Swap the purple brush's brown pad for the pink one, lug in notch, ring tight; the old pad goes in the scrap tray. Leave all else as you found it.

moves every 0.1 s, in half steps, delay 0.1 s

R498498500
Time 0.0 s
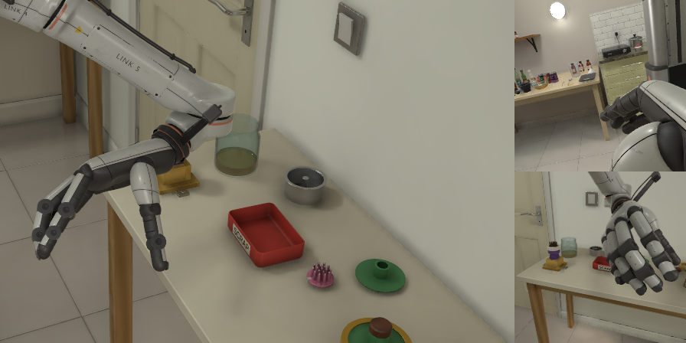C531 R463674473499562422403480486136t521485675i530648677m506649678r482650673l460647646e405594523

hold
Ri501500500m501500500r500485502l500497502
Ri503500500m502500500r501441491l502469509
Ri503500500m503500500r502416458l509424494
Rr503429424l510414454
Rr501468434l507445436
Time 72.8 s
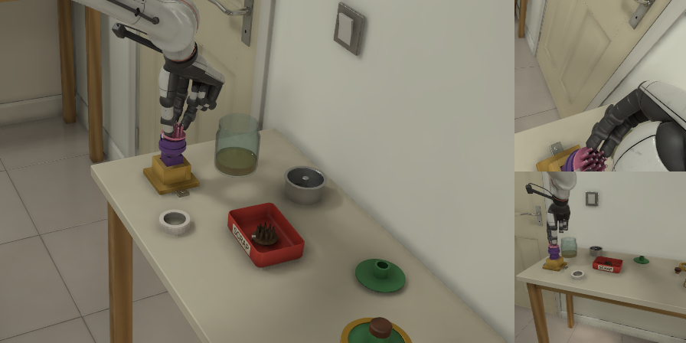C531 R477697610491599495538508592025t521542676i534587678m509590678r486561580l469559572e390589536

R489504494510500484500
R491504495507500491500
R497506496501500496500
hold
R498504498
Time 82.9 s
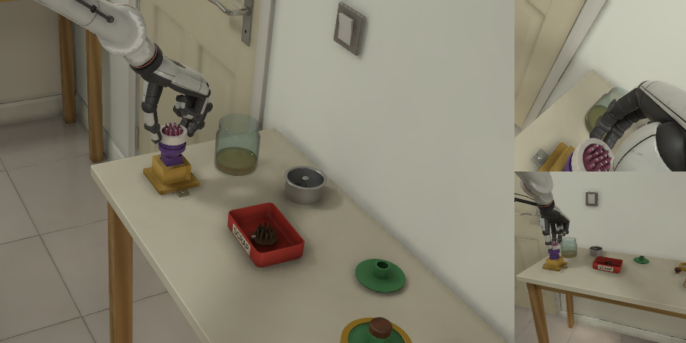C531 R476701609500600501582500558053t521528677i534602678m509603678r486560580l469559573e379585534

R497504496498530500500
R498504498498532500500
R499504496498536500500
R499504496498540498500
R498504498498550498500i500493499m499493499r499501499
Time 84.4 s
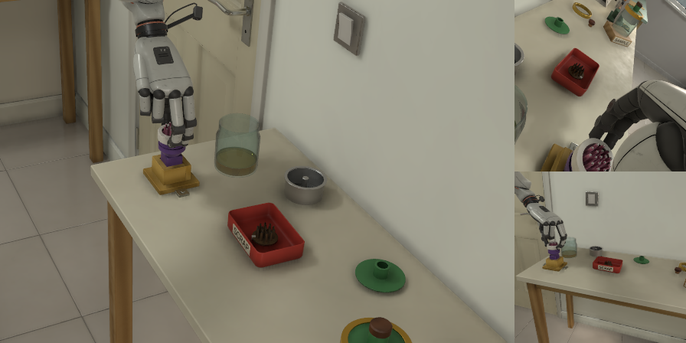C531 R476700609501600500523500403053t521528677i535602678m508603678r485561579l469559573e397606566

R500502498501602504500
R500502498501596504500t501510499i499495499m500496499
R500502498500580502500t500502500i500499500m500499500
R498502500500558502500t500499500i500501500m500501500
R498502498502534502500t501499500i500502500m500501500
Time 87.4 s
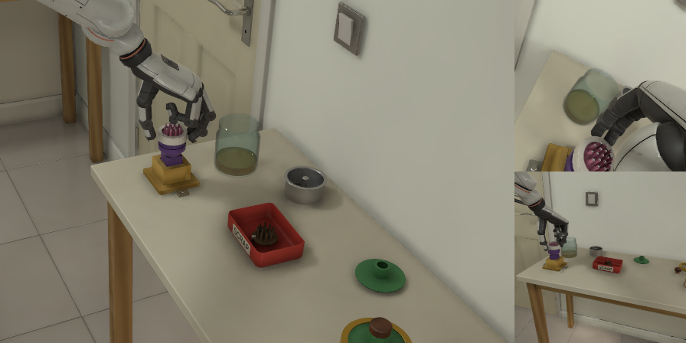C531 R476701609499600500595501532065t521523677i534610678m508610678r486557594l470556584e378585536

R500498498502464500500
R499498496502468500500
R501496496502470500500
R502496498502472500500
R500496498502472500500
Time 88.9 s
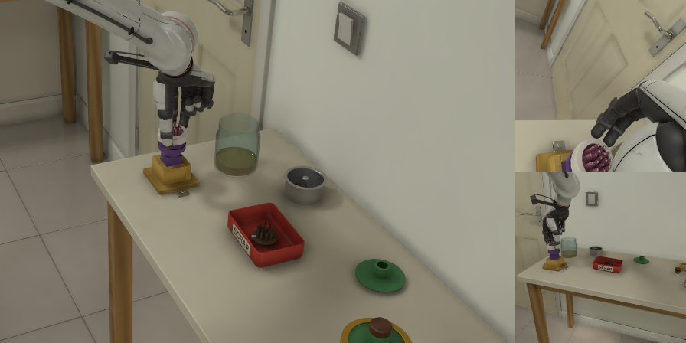C531 R476701609502600500498500600065t521523677i534610678m508610678r486557594l470556584e396592537

R500498498499404504500
R497500496499406504500t500502500i500497500m501497500
R497502496499418504500t500505500i500494500m501494500
R497500496499434504500t500505500
R500500498496456503500t500505500i500494500m500494500
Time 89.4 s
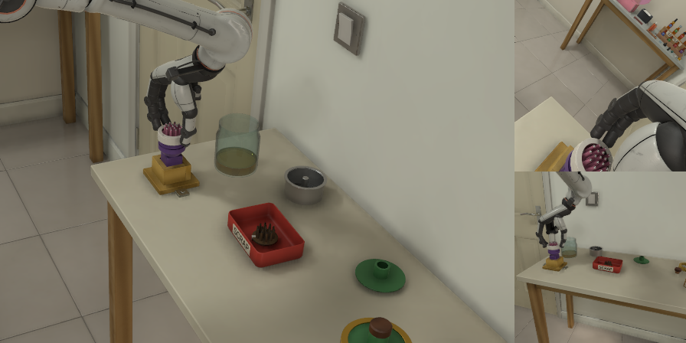C531 R476700609501600502427500568057t521526677i534605678m509605679r486557594l470556584e414607547

R500500498496476503500t500501499i500498499m500498499
R497500496498494502500t500506499i500495499m500496498r500501498l500500498
R499500496498508502500t501513498i499493499m500495498r500500496l500500496
R499498496498528500500t501516498i499492499m499494498r500500496l501500496
R498500498498548500500r500500496l501501496
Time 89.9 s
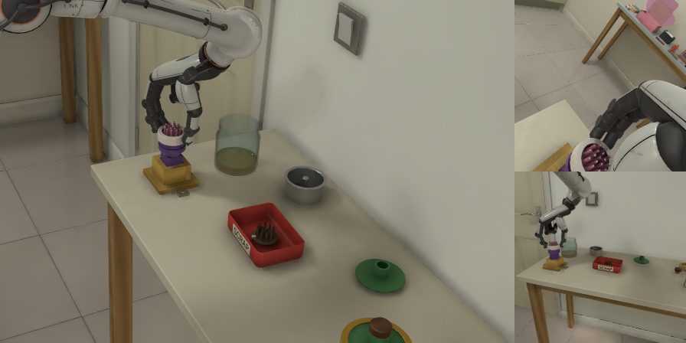C531 R476701609500600500426500567054t521528676i534603678m509603678r486557590l470556581e415608547

R497498496500568500500t502515498i499492499m500492499r500500496l501501496
R499498496502586500500r500500496
R497498496502596498500r499501496l500501497
R497500496500598498500r499501496l500501497
R497500496500592498500
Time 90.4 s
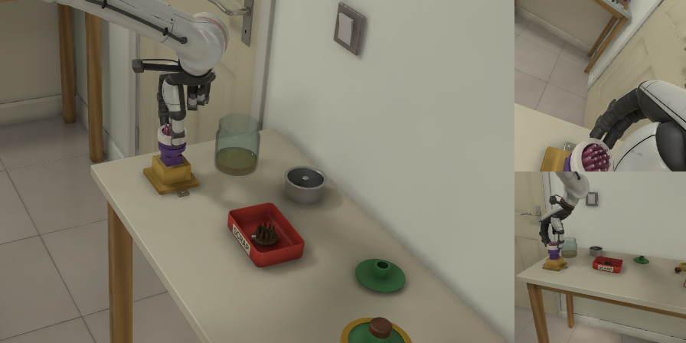C531 R476701609499600500495500600054t521528677i534603678m509603678r486557584l470558576e399593538

R497500496500582498500r500501496l500501497
R495500497499572496500
R496500499499562496500
R496500499500552498500m499493498r500502499l500501499
R496500499498544498500
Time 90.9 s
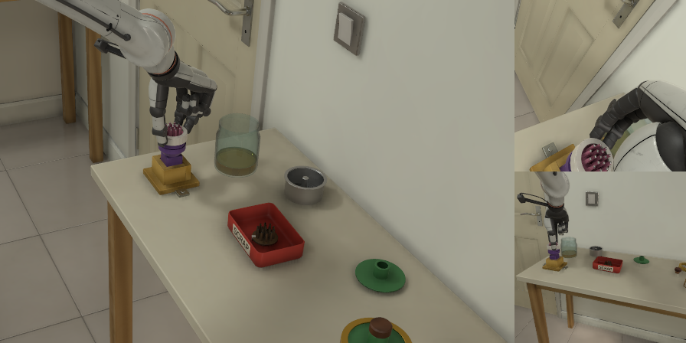C531 R476701609499600501556500583054t521528677i534603678m509603678r486559580l469559573e384586534

R497500496498538498500
R497502496498534498500r499502499
R498502498498530498500
R498502498498528500500
R497502496500530500500
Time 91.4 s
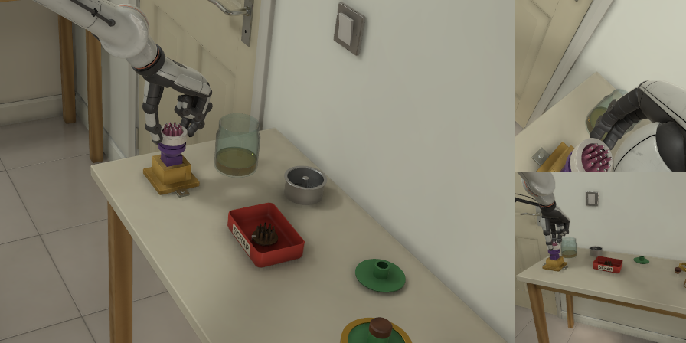C531 R476701609500600501579500561054t521528677i533603678m509602678r486561579l469560572e380585534

R497502496500530500500
R498502498498530500500
R498502498498532500500
R498502498498536500500
R498502498498542500500
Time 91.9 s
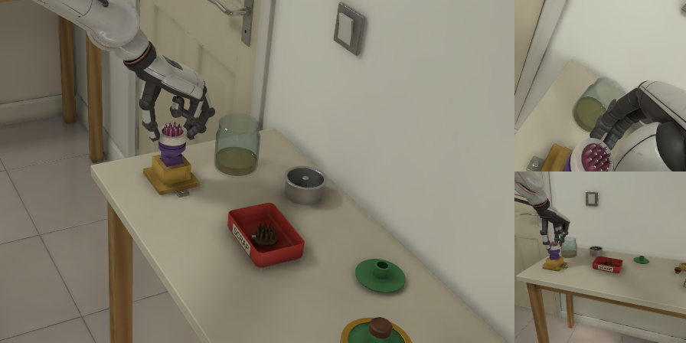C531 R476701609499600501594500535054t521528677i533603678m509602678r485561579l469560572e378585535

R498502498496552501500
R498502498498562498500
R500502498498574498500
R500502498498586500500
R500502500496596503500
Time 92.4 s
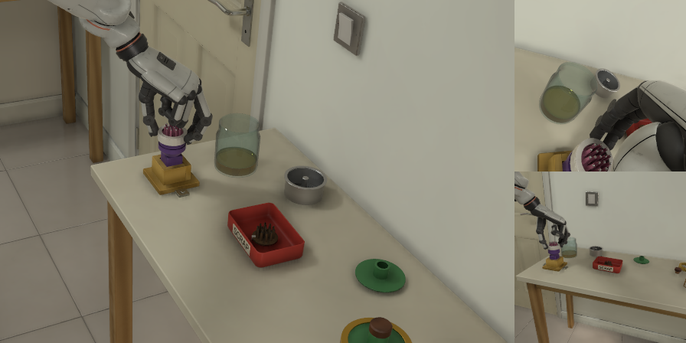C531 R476701609500600502596500474054t521527677i533603678m509602678r485561579l469560572e381588545

R498502500496598503500
R498502500498596500500
R498502498498598502500
R498502498498602502500
R500502500498602502500
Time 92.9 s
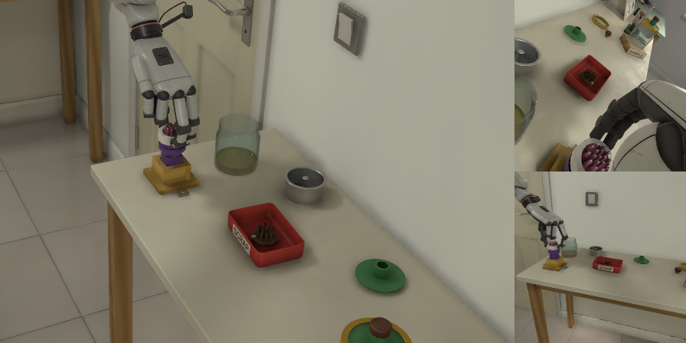C531 R476700609501600501537500407054t521527677i533603678m509602678r485561579l469560572e395602563

R500502500499602504500
R500502498501600504500
R498502498500590502500t501508499i500496499m500497499
R498502498500574502500t500501500i500501500m500500501
R500502498502554502500t500499500m500501500
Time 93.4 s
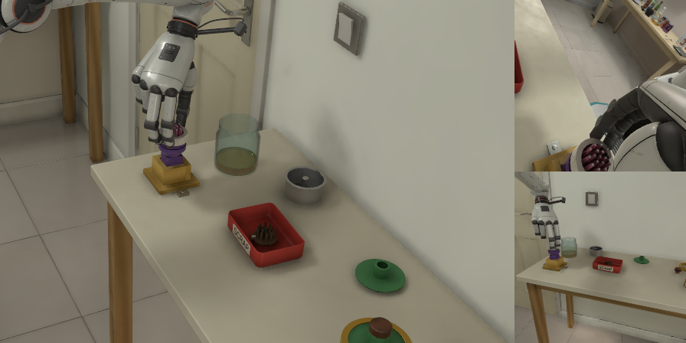C531 R476701609501600499453500412055t520527677i534604678m509603678r485561579l469560572e412623571

R500502498502530502500t500498500i500502500m500501500
R500502498502514502500t501498500i500502500m500502499
Rt501498500i500503500m500503500
Rt501497500i500505500m500506500r500498505l501497503
Rt501498500i500504500m500504500l500498504
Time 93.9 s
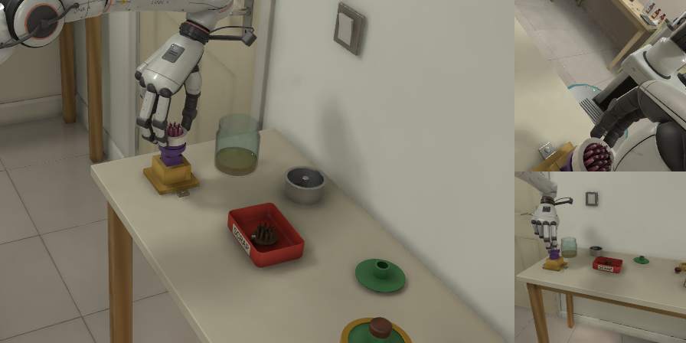C531 R476701609500600500440500420063t521524677i534608678m509608678r486560580l469559573e415626571

Ri500502500r500497510l501497508
R498498498500488500500r500499506l501500505
R498498498500468500500r500500505l501500503
R498498498500442500500t500501500r500500503l501500502
R499496496500418498500r500500503l500500502
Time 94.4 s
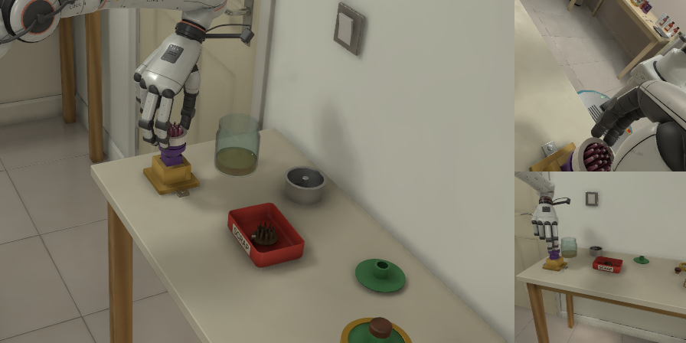C531 R476701609499600500461500408066t521523677i534610678m509610678r486558590l469557580e411621571

R499496496500404498500r500500503l500500502
R498496498500398498500r500499502l500500502
R498496498500398498500
R498496498502398498500r500499501
R500496498502402498500l501499501
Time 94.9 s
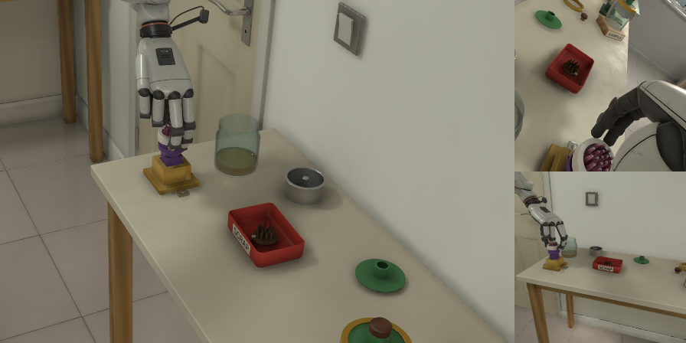C531 R476701609499600500552501414065t521523677i534610678m509610678r486557594l469556583e393600561

R500494498500404498500
R498496498502404498500l501499501
R497496496502402498500
R499496496502408498500
R499496496502418500500
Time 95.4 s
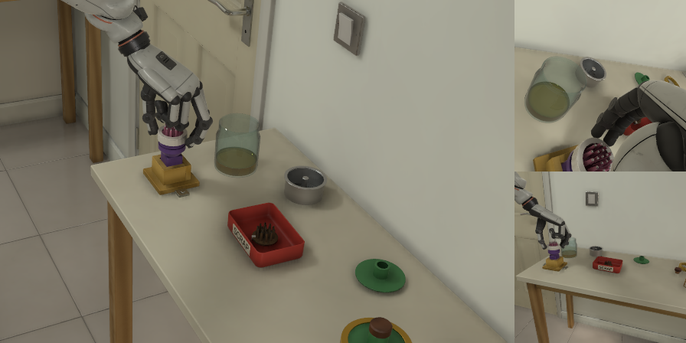C531 R476701609499600499599501488065t521523677i534610678m509610678r486557594l470555584e380587543

R497496496504430499500
R499496496504440499500
R501496496504452499500
R502496498504460499500
R500498498502466500500
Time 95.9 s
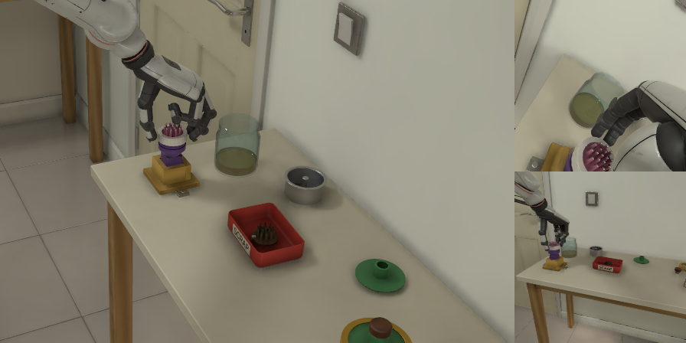C531 R476701609499600500591501541065t521523677i534610678m509610678r486557594l470555584e378585535

R500498498502470500500
R502496498502472500500
R502496498502472500500
R500498498502470500500
R500498498502470502500
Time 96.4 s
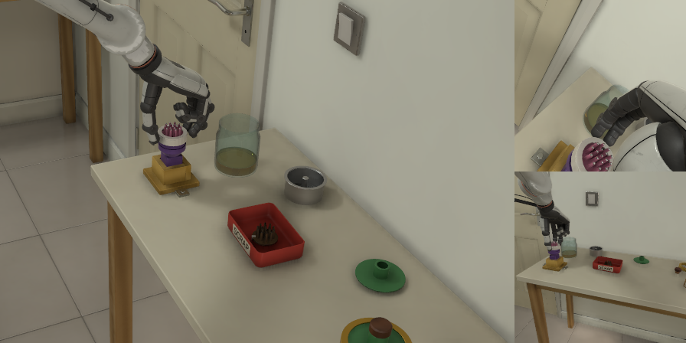C531 R476701609500600499576500564065t521523677i534610678m509610678r486557594l470555584e380585534

R500498498502470502500
R500498500502466502500
R500498500502460500500
R500496500502456500500
R500498498502448502500
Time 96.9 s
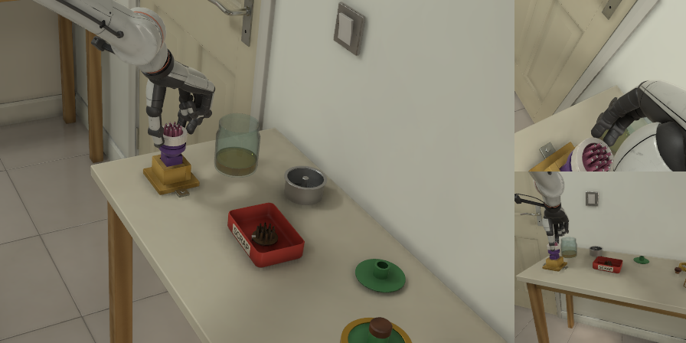C531 R476701609500600499550500587065t521523677i534610678m509610678r486557594l470555584e385586534

R500498498502438502500
R500498498502430502500
R500498498500418502500
R500500498500408502500
R499502496500404502500
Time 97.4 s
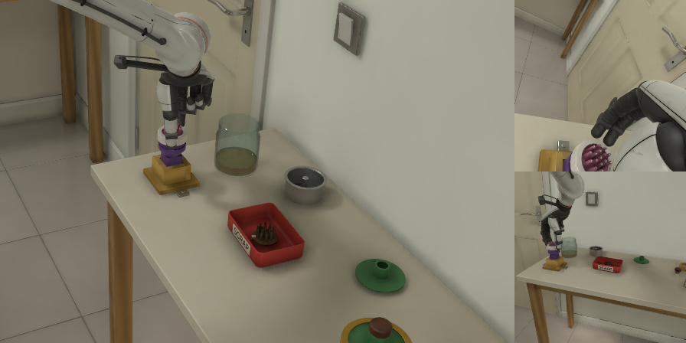C531 R476701609502600500481500598065t521523677i534610678m509610678r486557594l470555584e401595539

R497500496501406504500t500503500i500496500m500497500
R498500498499420504500t500505500i500494500m500495500
R498500498496438503500t500505500i500494500m500495500
R498500498496460503500t500504500i500494500m500495500
R499500496496480503500t500499500i500499500m500495500
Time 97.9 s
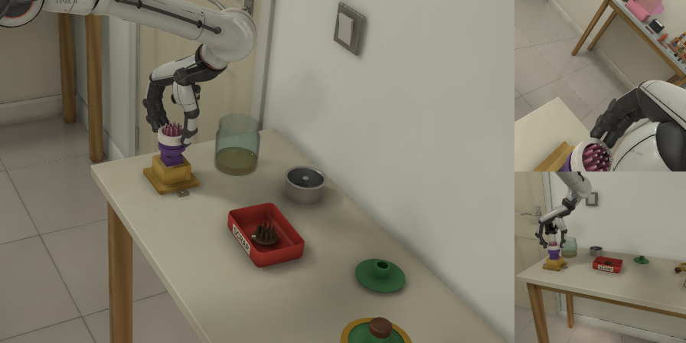C531 R476701609501600501424500565056t522527677i534604679m509605678r486557594l470555584e415608547

R499500496498498502500t499500500i500498500m501500500
R500500498498512502500t499506499i500495499m500498499r500500499l500500499
R499500496498532502500t500513498i499493499m500496499r500500496l500500497
R498500498498552500500t501517497i499491498m500493498l501501496
R497498496500572498500r500500496l501501496
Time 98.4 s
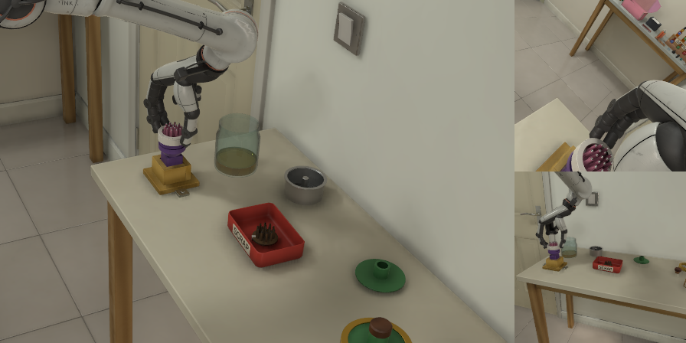C531 R476701609499600499438500578054t521528676i534603678m509603678r486557591l470556582e412605545

R499498496500588498500t503516497i499491498m500492498r500500496l501501496
R500498498502598500500r500500496
R498498498502598498500r500501496l501501497
R497498496500590498500t502516498m500494499r500501496l500501497
R497498496500580498500
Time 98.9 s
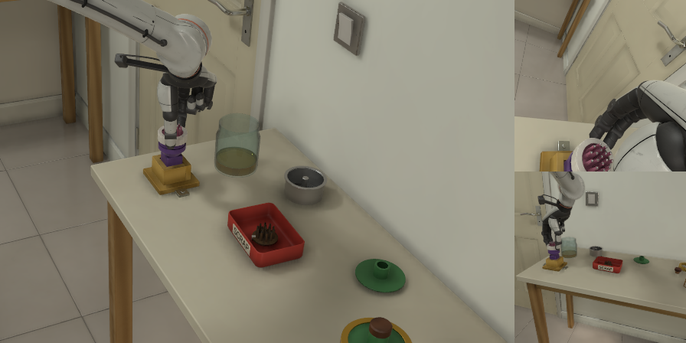C531 R476701609498600500519501598053t522528676i534603678m509603678r486557585l470557576e393590536

R498498498499568496500r500501496l500501497
R498498498499556496500
R498500498500546498500
R498500498500540498500r499502498l500501498
R497500496498536498500
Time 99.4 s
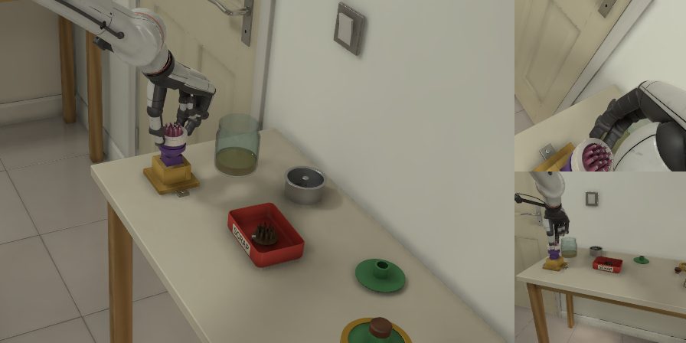C531 R476701609499600501565500576053t522528677i534603678m509603678r486558581l469559573e383586534

R497500496498532498500
R498500498498530498500m499493498r500502499
R498500498498528500500
R498500498500528500500
R500500498500530500500
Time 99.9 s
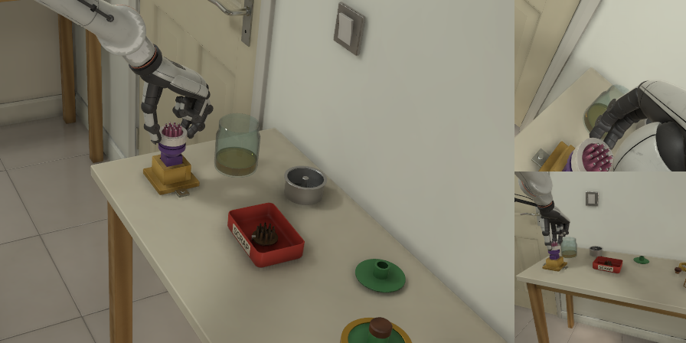C531 R476701609499600501584500555053t522528677i534603678m508603678r486561579l469559572e379585534

R500500498498530500500
R500500498498534500500
R500500498498538498500
R499502496498546498500
R500500498498558500500
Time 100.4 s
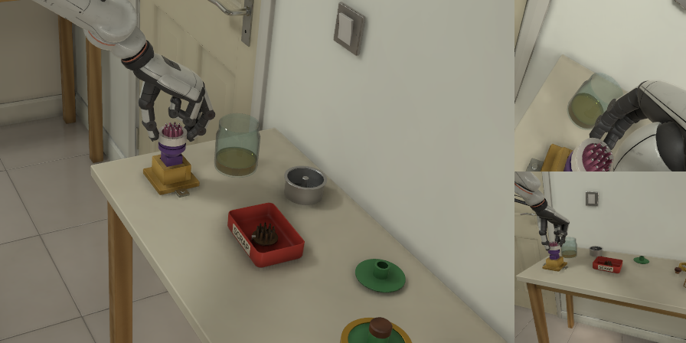C531 R476701609500600501597500524053t522528677i534603678m508603678r486561579l469559572e378585537

R500500498498566500500
R500500498498578500500
R500500498498590500500
R500502498498596500500
R498502498498596500500
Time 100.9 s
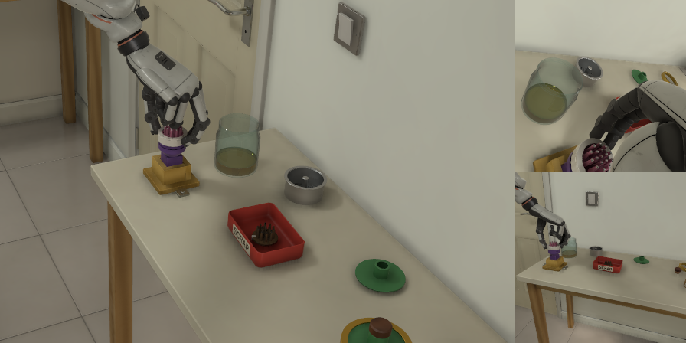C531 R476701609500600502587500450053t522528677i534603678m508602677r486561579l469559572e384591550

R498502498496596503500
R498502498496600503500
R498502498498600502500
R498502498500600502500
R498502498501600504500
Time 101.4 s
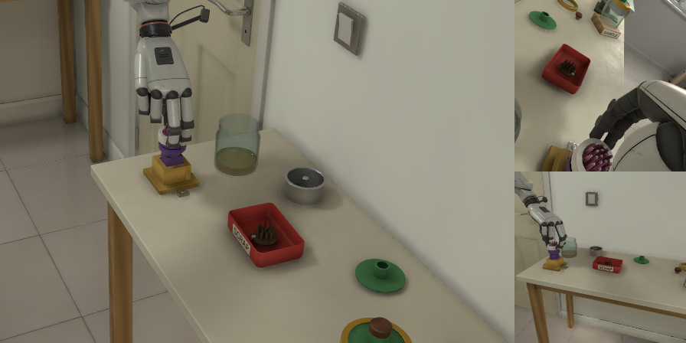C531 R476701609502600500512500401053t522528677i534603678m508602677r486561579l469559572e400608567

R498502498501598504500t502514498i499492499m500495499
R498502500501586504500t501506499i499497499m500498499
R498502500501568504500t500499500i500501500m500501500
R498502498503546504500t500499500i500501500m500501500
R498502498503526504500t500498500i500502500m500502500
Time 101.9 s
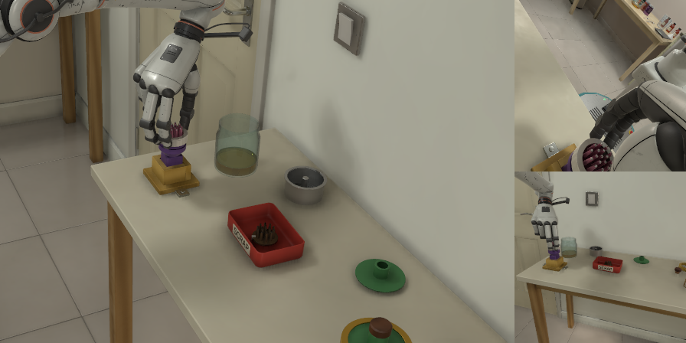C531 R476701609501600499445500417056t521526677i534604678m508604678r486561579l469559572e414625571

Rt501498500i500502500m500502500
R498500500502502502500t501496500i500505500m500504500r500500501l500500501
R498498498t500497500m500504500r500499502l500499502
Rt500499500r500497509l501497507
Rr500498506l502496507
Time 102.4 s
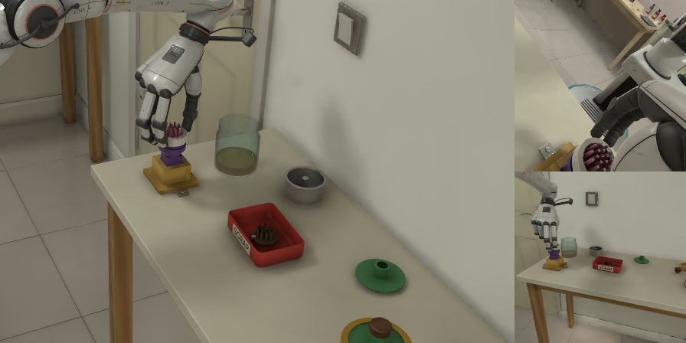C531 R476701609500600500441500419065t522523677i534609678m508609678r486559583l469558575e415626571

R498498498500484500500r500496506l501498508
R498498498500460500500r500498505
R498498498500434498500m501500500l500501504
R497498496500412498500r500500503l500500503
R498496498500400498500r500501502
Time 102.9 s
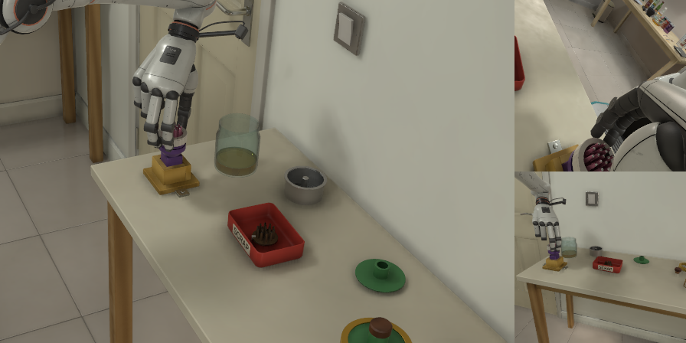C531 R476702609500600500483500401065t522523677i534609678m509609678r486556591l470556584e406616570

R500494498502398498500r500501502
R500494498502400498500
R498496498500398498500
R498496498500400498500
R498496498502402498500
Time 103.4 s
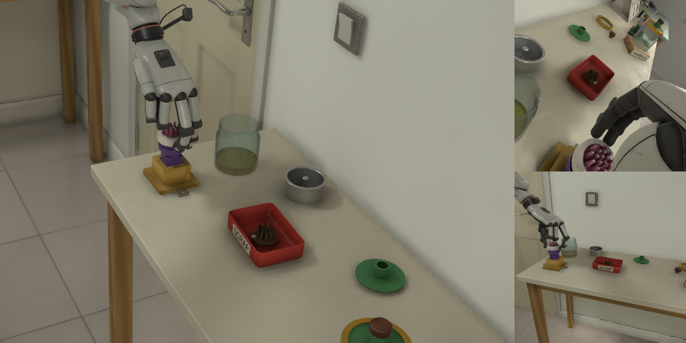C531 R476702609499600500571500430065t522523677i534609678m509609678r486557593l469555585e389595557

R499496496502406498500
R499496496502404498500
R500496498502410498500
R497496496504422497500
R497496496504432499500
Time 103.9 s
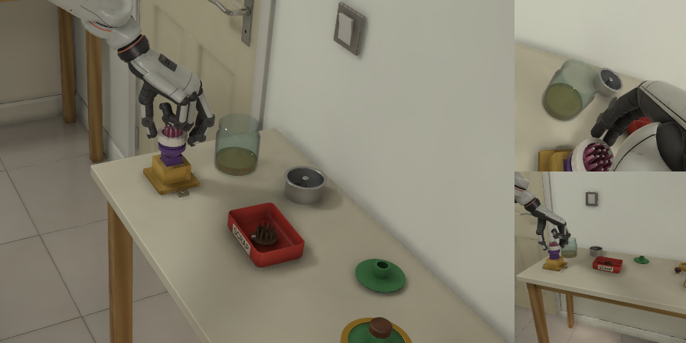C531 R476702609500600499600500507065t522523677i534609678m509609678r486557593l469555585e379586540

R499496496502444500500
R502496498502454500500
R500496498504462499500
R502496498504468499500
R502496498502470500500
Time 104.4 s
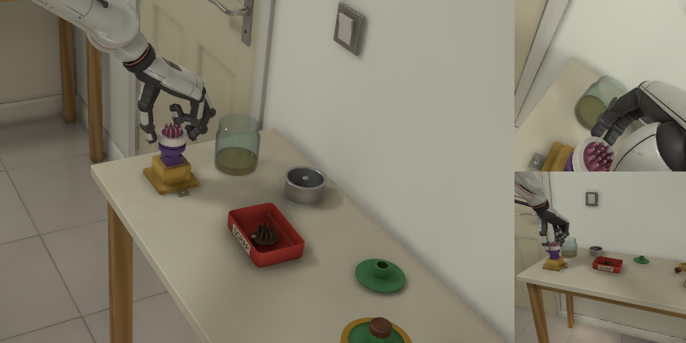C531 R476702609500600500588500548065t522523677i534609678m509609678r486557593l469555585e378585535

R502498498502472500500
R500498498502472500500
R500498498502472502500
R500496500502472502500
R500496500502468500500
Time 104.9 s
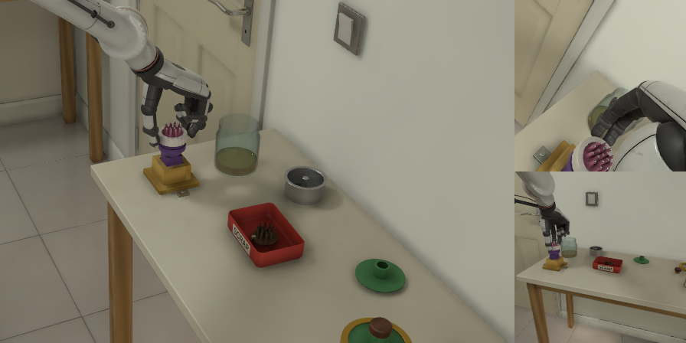C531 R476702609500600500572500569065t522523677i534609678m509609678r486557593l469555585e381585534

R498498498502464500500
R500498498502460502500
R502496500502454502500
R500498500502446502500
R500498498502436500500
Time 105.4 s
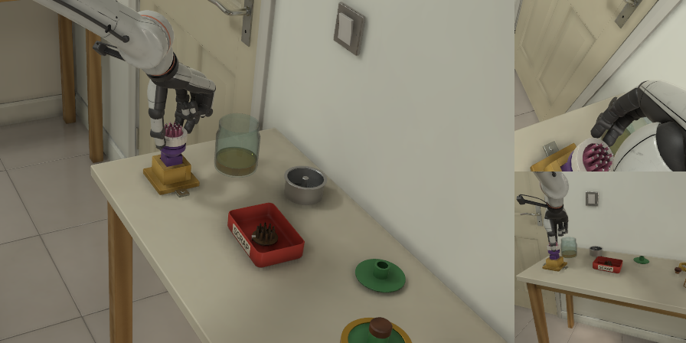C531 R476701609500600500537500593065t522523677i534609678m509609678r486557593l469555585e388588535

R500498498500424502500
R500498498500414502500
R499500496500408502500
R499500496500404502500
R499500496499410504500t500505500i500495500m500496500
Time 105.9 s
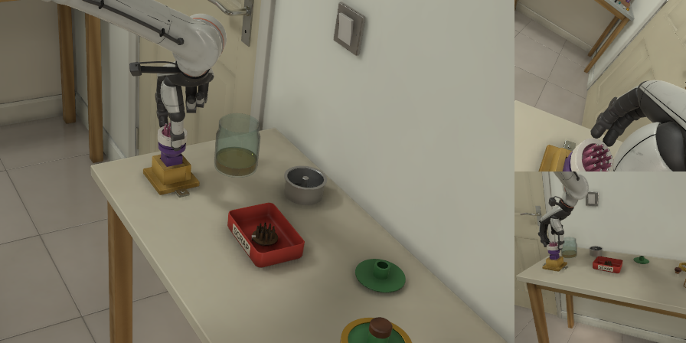C531 R476701609502600501458500591065t522523677i534609678m509609678r486557593l469555585e406599541

R498502498499424504500
R498500498498444502500t500505500i500495500m500496500
R499500496496466503500t499500500i500495500m500496500
R499500496496486503500t499501500i499499500m499500500
R500500498498502502500t500507498i499497499m500498499r500500499l501500498
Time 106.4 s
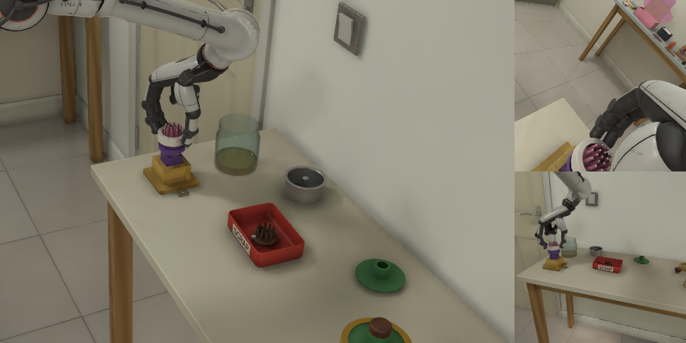C531 R476701609500600501422500563057t522526677i534604678m509605678r486557593l469555585e416609548

R500500498498518502500t500514498i499495499m500496499r500500496l501501496
R498500498498538500500t501516498i499493499m500494499
R497498496500558500500t501514498r500500496l501501496
R497498496500578500500t501515498i499492499m500493499r500500496l501501497
R500500498500590500500r500500496l501501497
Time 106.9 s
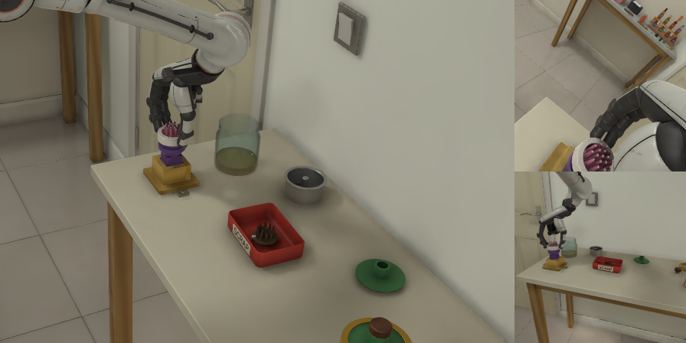C531 R476702609499600500456500590054t521529677i534604678m509605678r486557588l470557579e408601542

R498498498500594498500m500493498r499501496l500501497
R498498498502594498500t502515497r499501496l500500497
R498500498501586496500r500501496l500501497
R497500496499578496500
R498498498500566498500r500501497l500501497
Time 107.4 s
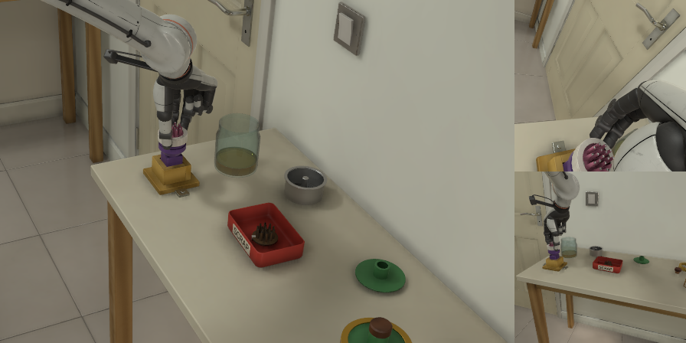C531 R476702609499600500536500593054t521529676i534603678m509604677r486558582l470558575e389588535

R498500498500552498500
R498500498498544498500r499502498l500501498
R498500498498540498500
R498500498498534498500
R497500496498530498500r500502499
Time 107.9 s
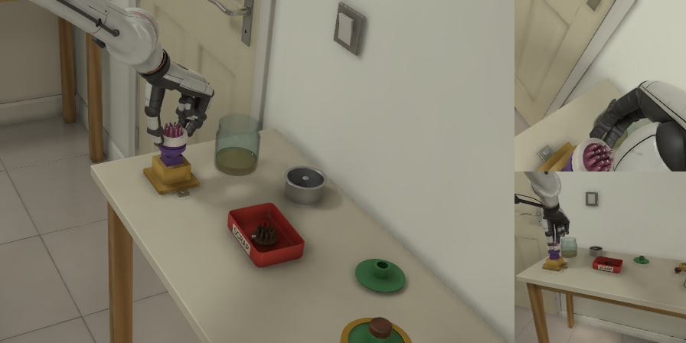C531 R476702609499600501571500571054t521529676i534603678m509604677r486560580l469560572e381585534

R499500496498530498500
R499500496498528500500
R498502498498528500500
R500502498498530500500
R500502498498530500500
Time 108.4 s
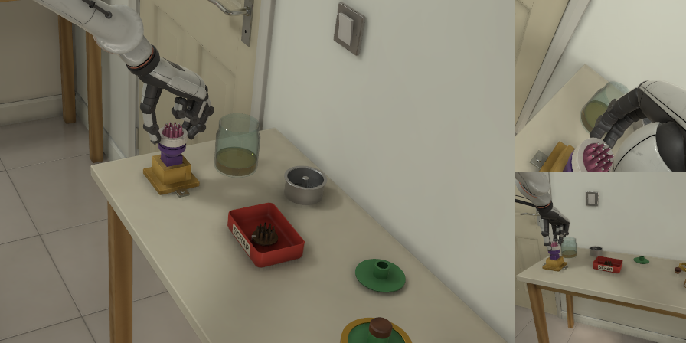C531 R476702609500600501587500549054t521528676i534603678m509604677r486561579l469560572e379585535

R499500496498534500500
R499500496498538500500
R500502498498548500500
R500502498498560500500
R500502498498568500500
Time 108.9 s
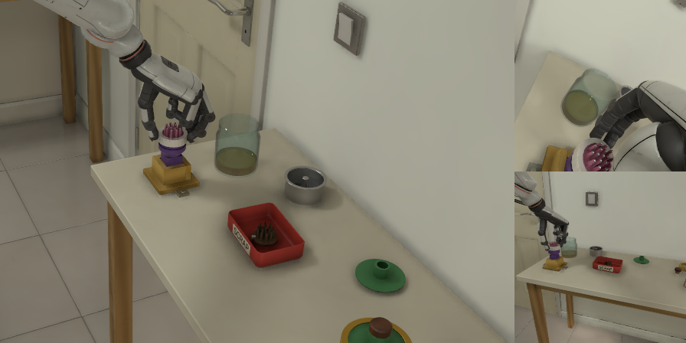C531 R476702609500600501600500510054t521528676i534603678m509604677r486561579l469560572e378585539

R500500498498580500500
R500502498498590500500
R498502498498596500500
R498502498496596503500
R498502498497598505500
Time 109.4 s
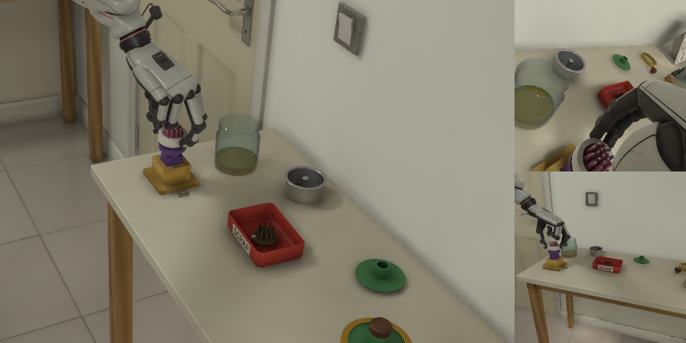C531 R476701609501600501575500433054t521528676i534603678m509604677r486561579l469560572e387594555

R498502500499600504500
R498502498498600502500
R496502499498600502500
R496502499501602504500
R498502498501598504500t502511498i499494499m500495499
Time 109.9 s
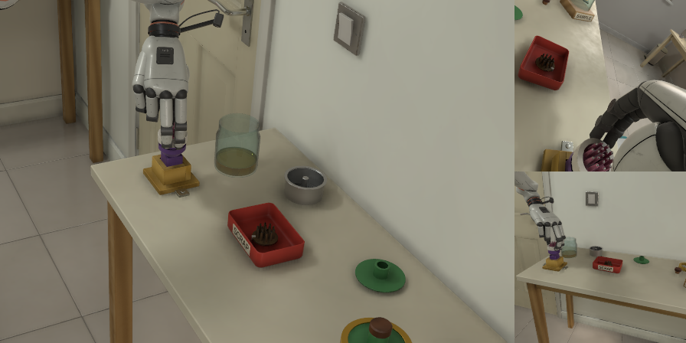C531 R476701609502600500490500401054t521528676i534603678m509604677r486561579l469560572e404614570

R498502500503584504500t501504500i500498500m500498500
R498502500503562504500t500499500i500501500m500501500
R498502498503540504500t500499500i500502500
R498502500503522504500t500499500i500502500m500502500
Rt500498500i500503500m500503500
